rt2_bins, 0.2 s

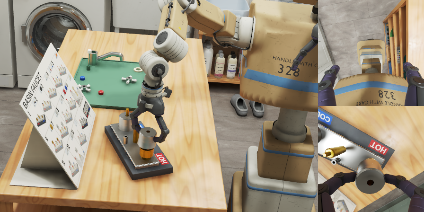R 441 -481 970, 0 0 -100, 56 83 0, 46, tips 0 -33 132, 0 30 131. L 284 -8 1186, 0 0 -100, 0 -100 0, 126, tips 0 75 146, 0 -74 147. Base. Camera 1752 -336 1810, -87 -8 -48, -13 99 8

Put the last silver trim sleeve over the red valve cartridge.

0 128 128 125 128 128 128 191 128 128 128 128 128 128 128 128 128 128 128 128 0 128 128 128 128 128 128 128 128 128
